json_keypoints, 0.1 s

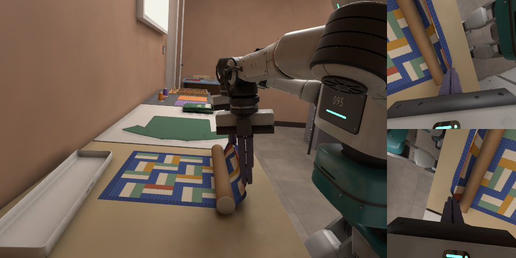R 363 -252 76, -16 0 -99, 97 18 -15, 2. L 363 61 76, -15 0 -99, -97 19 15, 2. Base. Camera 497 669 353, 1 -97 -26, -100 -3 6
{"right": {"points": [381.9, -252.4, 194.7, 352.5, -253.9, 77.9, 373.7, -250.0, 74.5]}, "left": {"points": [381.6, 60.7, 194.8, 352.9, 62.9, 77.8, 373.8, 58.7, 74.6]}, "base": [0.0, 0.0, 0.000]}

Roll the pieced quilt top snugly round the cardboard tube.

{"right": {"points": [427.4, -252.9, 204.7, 391.9, -252.9, 89.6, 411.4, -251.9, 85.3]}, "left": {"points": [426.9, 60.7, 204.8, 391.5, 61.5, 89.7, 411.0, 60.2, 85.4]}, "base": [0.1, 0.0, 0.000]}
